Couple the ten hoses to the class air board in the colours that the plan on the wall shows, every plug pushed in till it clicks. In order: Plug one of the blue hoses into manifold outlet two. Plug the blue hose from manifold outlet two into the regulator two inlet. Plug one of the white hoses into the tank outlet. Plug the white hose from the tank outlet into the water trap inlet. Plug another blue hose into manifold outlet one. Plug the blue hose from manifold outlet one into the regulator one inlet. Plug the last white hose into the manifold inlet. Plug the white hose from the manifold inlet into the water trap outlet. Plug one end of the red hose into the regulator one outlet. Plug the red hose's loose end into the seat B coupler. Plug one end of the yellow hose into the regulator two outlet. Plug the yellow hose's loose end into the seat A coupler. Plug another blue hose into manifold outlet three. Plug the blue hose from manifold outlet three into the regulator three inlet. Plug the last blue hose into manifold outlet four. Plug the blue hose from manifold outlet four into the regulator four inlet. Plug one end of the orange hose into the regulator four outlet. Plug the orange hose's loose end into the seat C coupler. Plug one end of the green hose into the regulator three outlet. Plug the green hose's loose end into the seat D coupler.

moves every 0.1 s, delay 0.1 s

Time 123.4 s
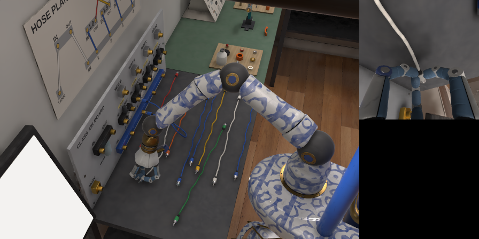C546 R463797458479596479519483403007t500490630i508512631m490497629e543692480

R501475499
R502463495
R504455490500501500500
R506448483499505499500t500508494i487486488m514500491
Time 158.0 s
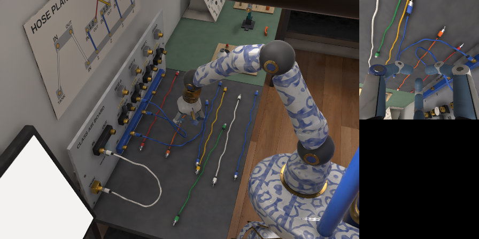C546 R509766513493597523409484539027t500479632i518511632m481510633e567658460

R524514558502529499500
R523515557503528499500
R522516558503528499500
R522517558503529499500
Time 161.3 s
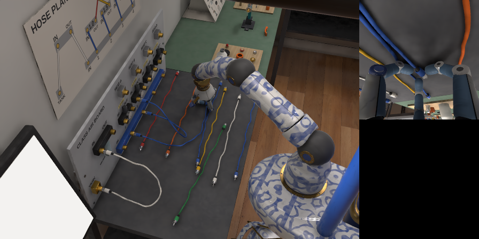C546 R532805568517596523466483593027t500479632i518511632m481510633e551698494

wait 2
Rt500500501m501500500
R500501500501498501500t500505500i496497500m505498500
R500502500501496501500
Rt500505500m505497500
R500503501501499500500t500504500i496497500m505497500
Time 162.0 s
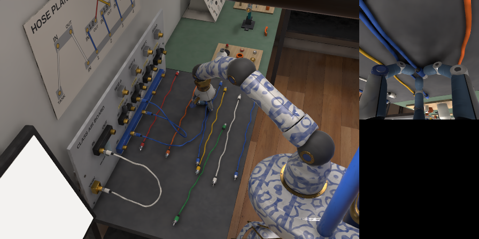C546 R532805568516596525463483591018t500482633i515509632m485508633e552697494

Rt500504500i496497500m505497500
Rt500505499i501500500m500500499
Rt500503498i496497497m506498496
Rt500509493i487492490m515493489
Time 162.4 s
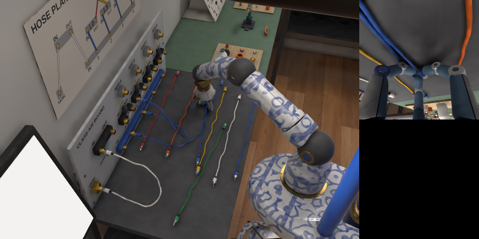C546 R532805568516596525463482591015t500485633i514508633m487507633e551697493

Rt500514489i479488483m521489482
Rt500515489i477487480m523489480
R500498501m521494483
R500494501t500513492i480484481m519497486
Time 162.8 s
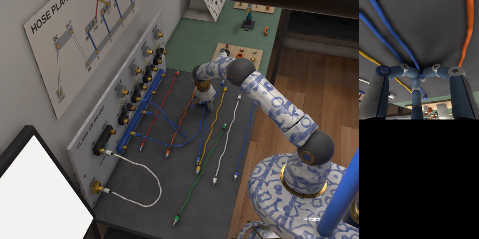C546 R532805568516596525463482591008t500489629i510512632m491497628e551697493

R501489500
R501484500t500509494i485485486m516499490
R500481500t500507496i487485488m514500492
R500482500
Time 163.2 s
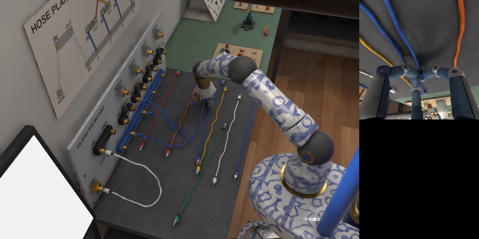C546 R532799568515595526463482591007t500490630i509512632m491497629e553693492

R500488500t500507495
R500495500
hold
Ri487486487
R500498499
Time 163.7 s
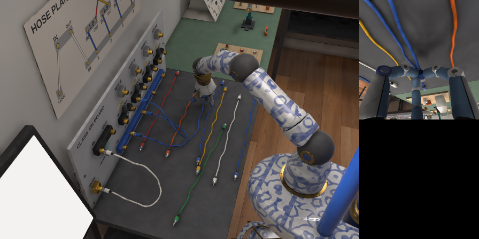C546 R532796568515595526463482591007t500490630i509512632m491497629e553692491

R500489499
R499478497
R495468489500497500500
R489463480499494499500
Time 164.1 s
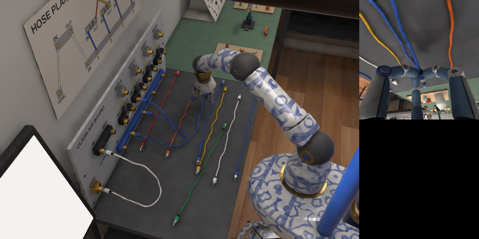C546 R532790567515595526463482591007t500490630i509512632m491497629e554686488

R483463467499486498500t500508494i486485486m515500490
R478466456499477498500t500510493i484484484m517499488
R475470449499472498500t500511492i482483482m519498486
R473473447499470497500t500512491i481483480m520497485
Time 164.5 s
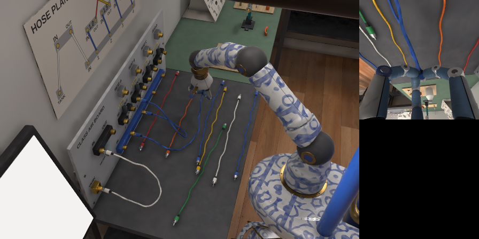C546 R524775552510595529441483579007t500490630i509512632m491497629e557671476

R472475445499470496500
R472475445499470497500
R473475445500470497500i482482480
R473475446500470497500
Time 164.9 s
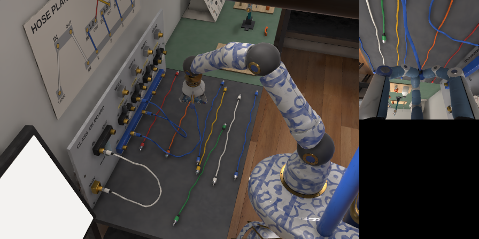C546 R512765530501595531413486546007t500490630i508512632m491497629e563661463

R472475445500470497500
R472475447500470497500
R471476447501470498500
R469479449501470498500
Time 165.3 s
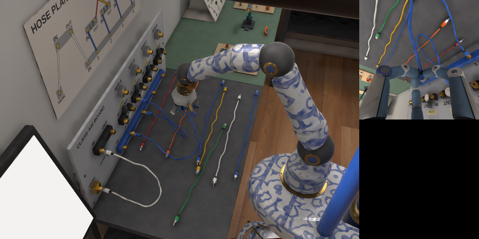C546 R499754507491595531401490504007t500490630i508512632m491497629e568655454

R460489456501470498500
R452501468501472498500
R450516487501478499500
R453525503500486500500
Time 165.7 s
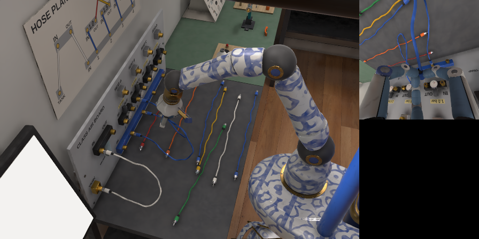C546 R481751491482594528407493463007t500490630i508512632m491497629e561659454

R459525511500493501500
R465521512500498501500
R471514510
R477509508
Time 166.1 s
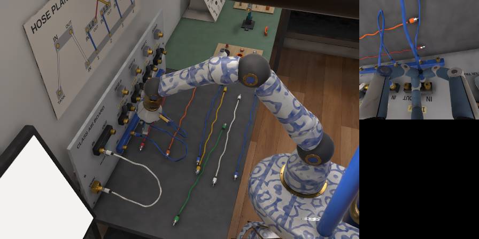C546 R465760495481595526411494455007t500490630i508512632m491497629e548671459

R487504505
hold
hold
hold
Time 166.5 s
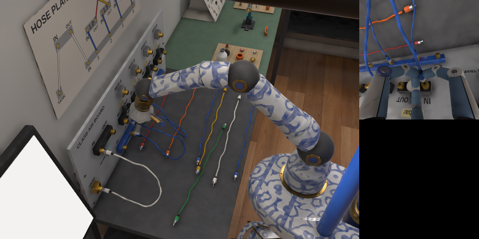C546 R460762496480594526411493455007t500490630i508512632m491497629e546674460

hold
R497500501500498500500
R494500503500496499500
R493500503
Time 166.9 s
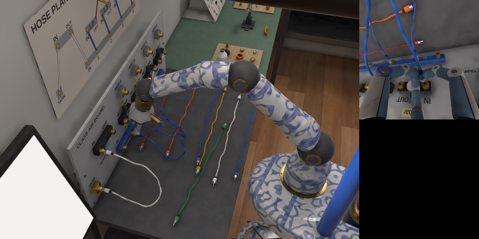C546 R459762497479594526412493453007t500490630i508512632m491497629e545675460

R494500502
R495499501500499500500
R495500502
R494500503500500500500
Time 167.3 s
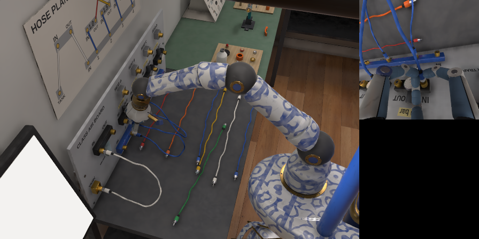C546 R457762497480595525413494451007t500490630i508512632m491497629e544678461

R492499503
R490499503
R489500503
R488500503
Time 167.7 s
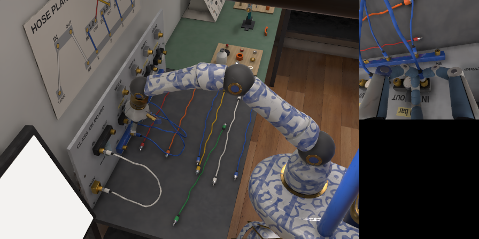C546 R456762499481595525413495452008t500489630i509511632m491495629e542680462

R488500502
hold
hold
R496500501
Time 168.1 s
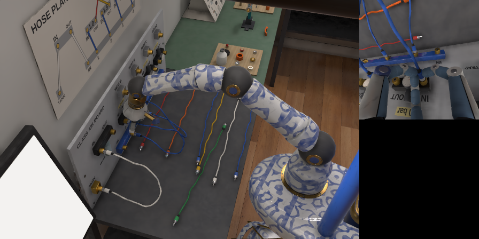C546 R454762499481595525413495452008t500487630i509510632m491494629e541681462

R500500500
R502500499
R502500499
R502499499
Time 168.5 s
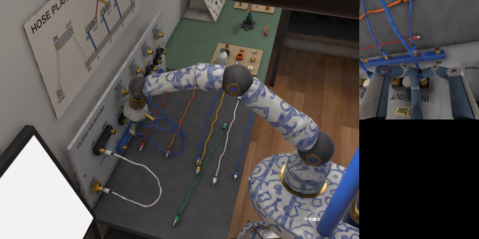C546 R455762499480595525413494451007t500489630i509511632m491495630e542679462

Rt500511493i484484484m517500488
Rt500511492i484483482m518499486
Rt500513490i482482480m520498484
Rt500510493i485487486m514496489
R500500499t500503498i495495496m506499497
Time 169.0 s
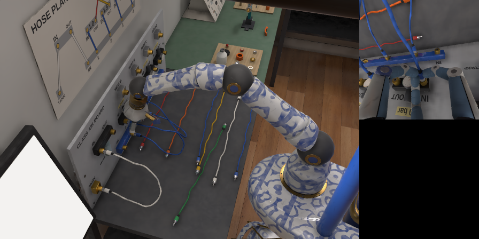C546 R455762498480595525413494451007t500489630i508511633m491496630e542679462

Rt500499500i501500500m499500500
R501500500t500499500m499501500
R502500500t500498500i502501500m499501500
R504499499t500498500i503501500m498502500
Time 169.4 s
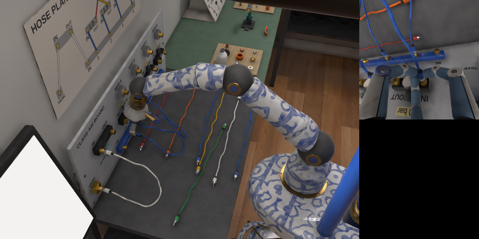C546 R455762498480595525413494451010t500488631i509512633m489496630e543679462

R507497498t500494500i506502500m495505500
R509492498t500493501i508501500m491508501
R510488497t500494501i507499500m493511502
R515488495i504498500m496509502
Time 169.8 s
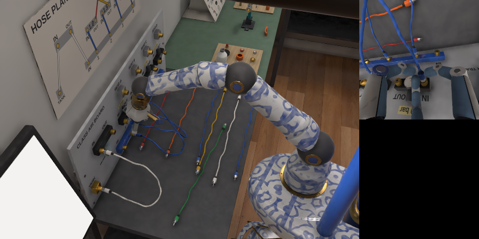C546 R458760497480595525413494451021t500481632i515513633m484502631e546675461

R521489493t500498501i502498500m499507502
R530490491500496500500
R538492488499491500500
R546498483498483500500
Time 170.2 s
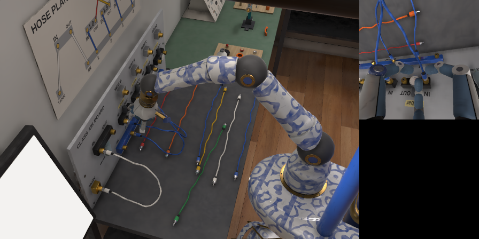C546 R466756495479594525414494450026t500479633i518511633m482510633e552667459

R551507479497476500500
R551519477496472500500
R548529476496471499500
R546533475496471499500
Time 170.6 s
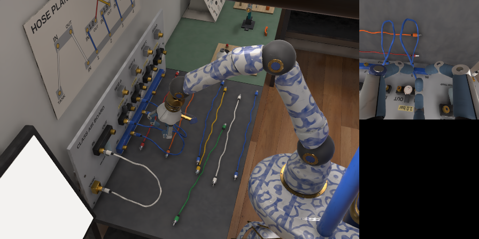C546 R488761485471595513437491423027t500479633i518511633m482510633e572655460

R546531474496470499500
R549527474496470499500
R550524474496470498500
R550522474496470498500
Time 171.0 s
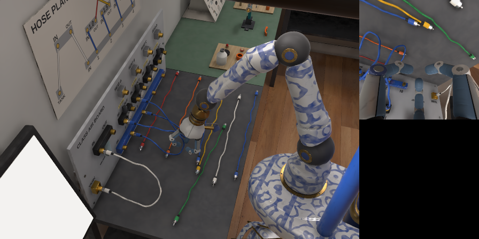C546 R505772475470595498470489405027t500479633i518511633m482510633e579654465

R549522474497471498500
R543527477497475498500
R534532481497481498500
R522535488498489498500
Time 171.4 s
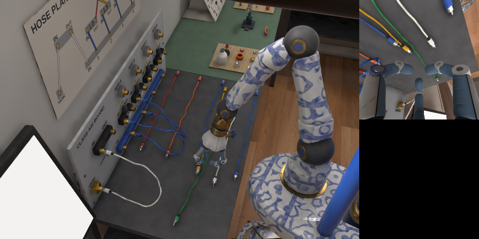C546 R527784462477596483512485402027t500479633i518511633m482510633e585657477

R513534493
R506529497
R502523499
R501513500
